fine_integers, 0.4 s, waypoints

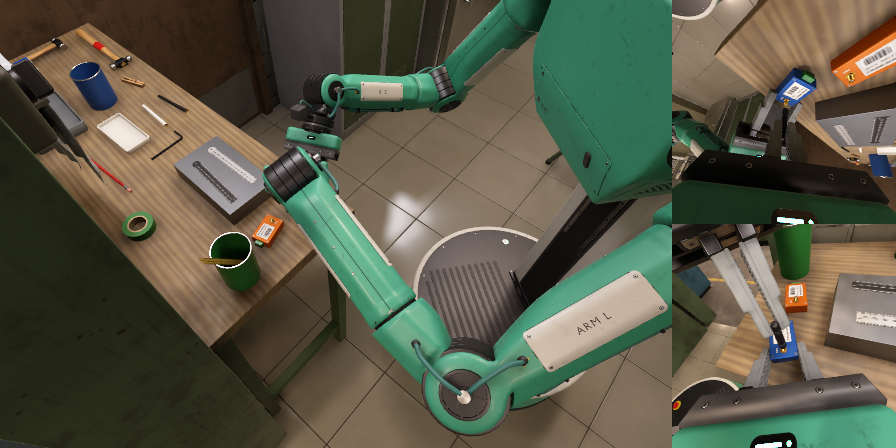R 578 -120 19, 34 71 -61, 90 -44 -1, 39. L 583 -103 77, -4 -64 -77, 100 -7 1, 7. Base. Camera 576 446 722, -6 -55 -83, -99 15 -2
57790,-11961,1937,-20961,-12995,-10177,3895,58281,-10338,7655,18867,17530,-6767,703,0,0,0

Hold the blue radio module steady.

57707,-11924,1835,-21076,-13062,-10041,2998,58113,-10110,6855,18863,17524,-6771,0,-8,-54,7
